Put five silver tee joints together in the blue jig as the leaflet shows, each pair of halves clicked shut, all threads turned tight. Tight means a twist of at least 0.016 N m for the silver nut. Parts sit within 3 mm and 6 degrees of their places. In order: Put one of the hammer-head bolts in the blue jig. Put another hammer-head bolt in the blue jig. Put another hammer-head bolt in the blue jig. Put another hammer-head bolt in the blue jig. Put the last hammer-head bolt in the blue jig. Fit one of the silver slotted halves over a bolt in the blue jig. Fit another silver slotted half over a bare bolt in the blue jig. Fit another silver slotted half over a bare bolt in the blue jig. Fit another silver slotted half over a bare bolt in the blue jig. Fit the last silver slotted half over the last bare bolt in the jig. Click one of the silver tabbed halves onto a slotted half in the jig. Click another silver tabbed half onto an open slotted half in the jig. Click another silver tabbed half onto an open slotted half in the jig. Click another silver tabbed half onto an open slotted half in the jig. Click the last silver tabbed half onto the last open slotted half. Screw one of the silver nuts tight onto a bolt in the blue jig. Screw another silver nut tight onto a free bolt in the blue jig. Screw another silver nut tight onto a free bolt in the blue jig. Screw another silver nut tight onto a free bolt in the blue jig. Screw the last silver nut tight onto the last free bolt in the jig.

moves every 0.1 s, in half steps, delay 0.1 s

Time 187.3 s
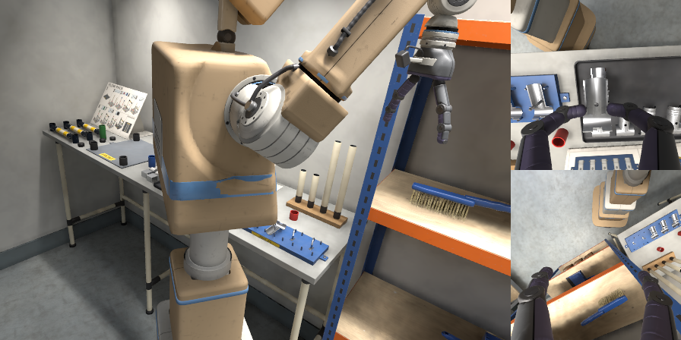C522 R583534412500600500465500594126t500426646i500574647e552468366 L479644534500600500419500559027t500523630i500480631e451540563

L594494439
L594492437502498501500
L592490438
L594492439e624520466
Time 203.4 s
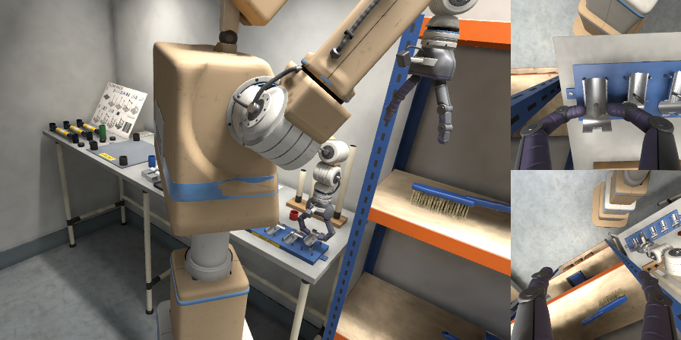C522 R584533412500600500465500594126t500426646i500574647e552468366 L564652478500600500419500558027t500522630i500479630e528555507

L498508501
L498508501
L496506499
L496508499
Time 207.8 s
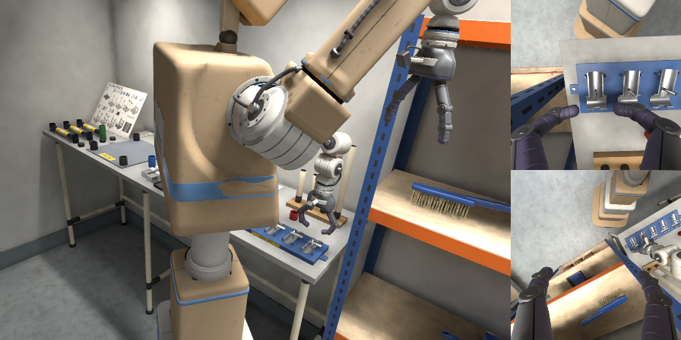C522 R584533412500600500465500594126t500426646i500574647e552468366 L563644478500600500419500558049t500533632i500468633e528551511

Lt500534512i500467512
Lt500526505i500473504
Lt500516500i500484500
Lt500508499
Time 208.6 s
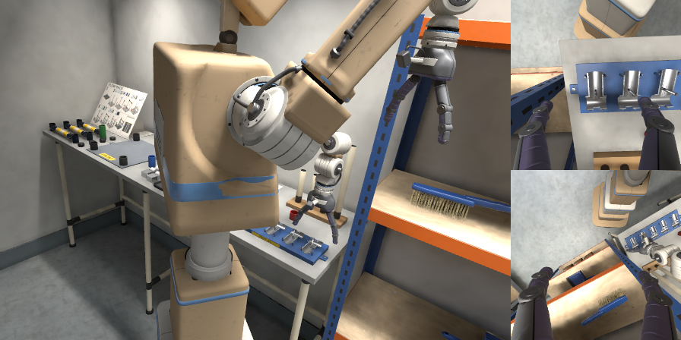C522 R584533412500600500465500594126t500426646i500574647e552468366 L563644478500600500419500558126t500572646i500428647e528551512

L457478544500502500500t500489500i500511500e485474560
L438494560t500493500i500511500e471486575
L426504571t500495500i500512500e456498583
L421508576t500495500i500511500
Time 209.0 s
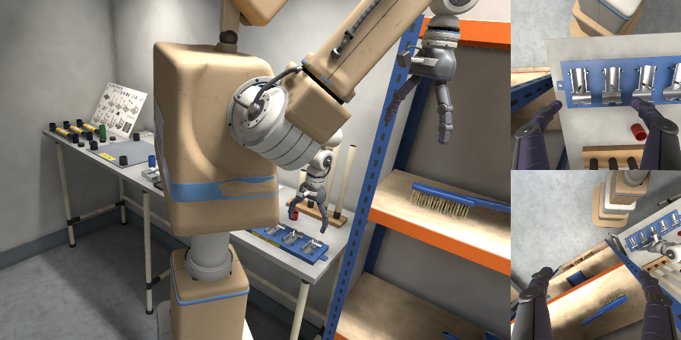C522 R584533412500600500465500594126t500426646i500574647e552468366 L553641489501600500419500559098t500558647i500444647e522548528

L418510577t500494500i500511500
L418510579t500493500i500512500
L418508577t500492500i500512500
L417506576t500492500i500512500
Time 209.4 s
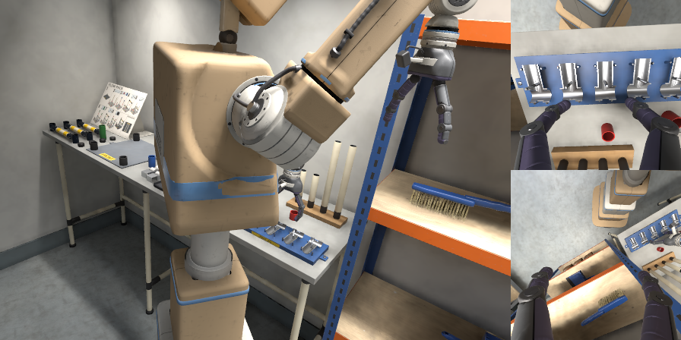C522 R583533412500600500465500594126t500426646i500574647e552468366 L536644506501600500419500559077t500551647i500457647e507549545

L419504575t500492500i500512500
L421502574t500492500i500505500
L420502573t500492500i500505500
L417500575t500489500i500504500
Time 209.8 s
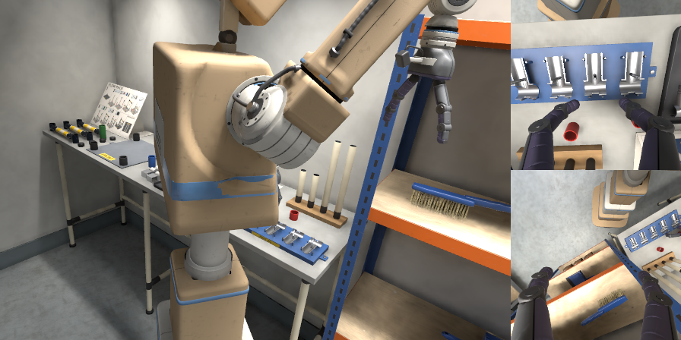C522 R583533412500600500465500594126t500426646i500574647e552468366 L519645522500600500419500559056t500541647i500468647e486546558

L417498575t500492500i500501500
L418498573500502500500t500497499i500507499
L417498575t500497500i500501500
L417496575t500497499i500504499
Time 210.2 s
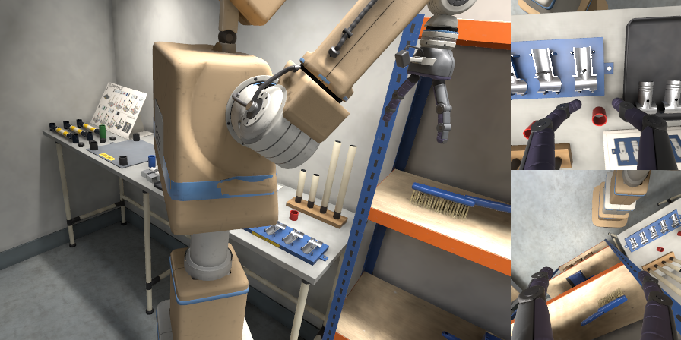C522 R583533412500600500465500594126t500426646i500574647e552468366 L501645539500600500420500559044t500533646i500472647e462541563

L418496571t500498500i500499500
L418496571t500498500
L417494575
L417492575
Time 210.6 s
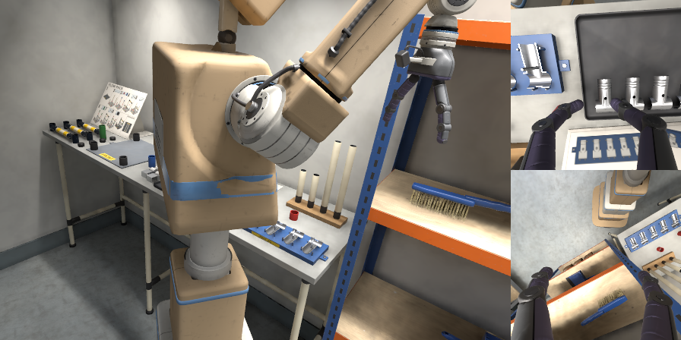C522 R583533412500600500465500594126t500426646i500574647e552468366 L483645556500600500420500560041t500530646i500473646e444535562

L420490573500502500500t500499500i500499500
L421490574
L421490576500500500500
Re501502504 L421490576e472494488
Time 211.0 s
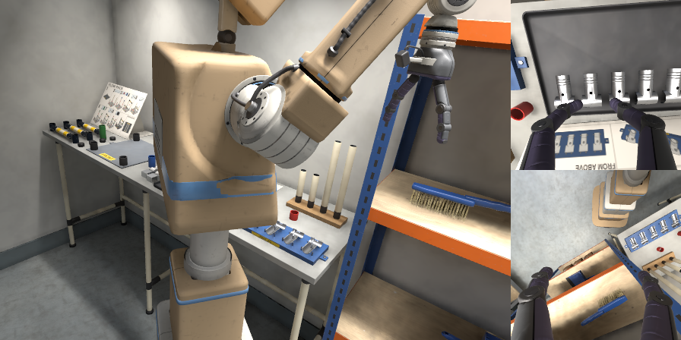C522 R583533412500600500465500594126t500426646i500574647e552468366 L466644573500600500420500560040t500529646i500472646e434530559

L421492574
L421494574502498501500
L422502572
L432512566
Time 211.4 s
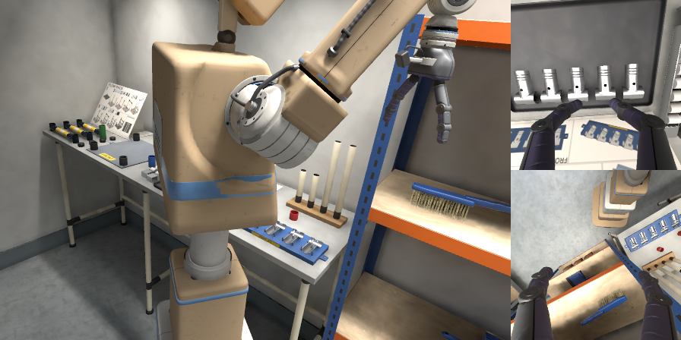C522 R583533412500600500465500594126t500426646i500574647e552469366 L449643589500600499420500560040t500529646i500472646e432530558

L446522553
L462530539
L478528519
L491520504
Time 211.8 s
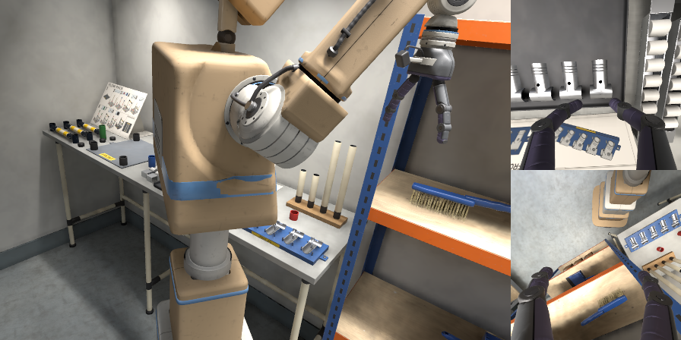C522 R583533412500600500465500594126t500426646i500574647e552469366 L439649601500600499420500560040t500529646i500472646e440537561

L496512499
hold
L499498496
hold
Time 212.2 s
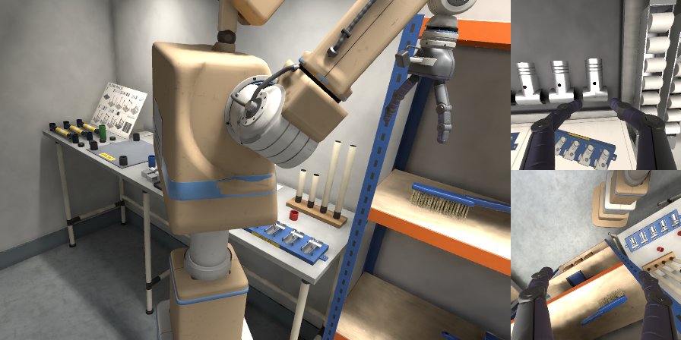C522 R583533412500600500465500594126t500426646i500574647e552468366 L438652601500600500420500560040t500529646i500472646e442538561

hold
hold
L501494496
L502494494
hold
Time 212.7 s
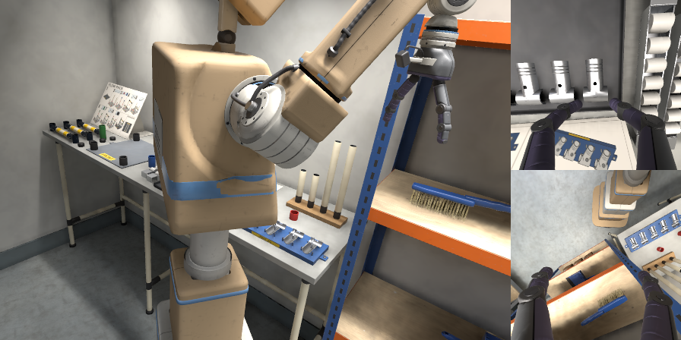C522 R583533412500600500465500594126t500426646i500574647e552468366 L438652601500600500420500560040t500529646i500472646e441538561

hold
L499504498500498500500
L498514499
L498520499
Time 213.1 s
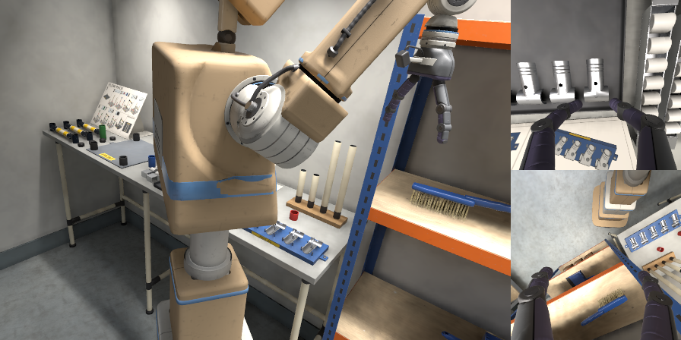C522 R583533412500600500465500594126t500426646i500574647e552468366 L438653601500600500419500559040t500529646i500472646e443540561

L499522498
L499516496
L499508496
hold
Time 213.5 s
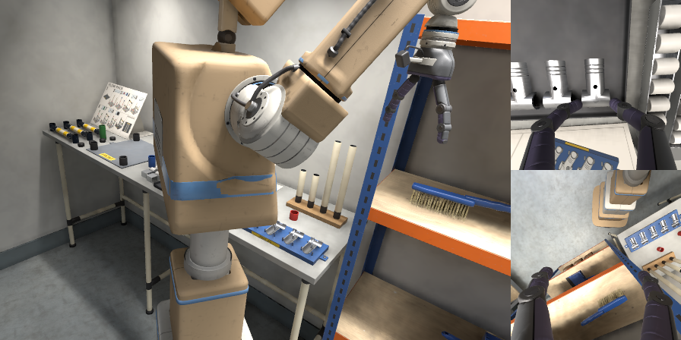C522 R583533412500600500465500594126t500426646i500574647e552468366 L438657601500600500419500559040t500529646i500472646e445544561

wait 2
Li500505500
hold
Li500500501
Lt500493498i500507498
L499496498
L499494498t500493499i500508498
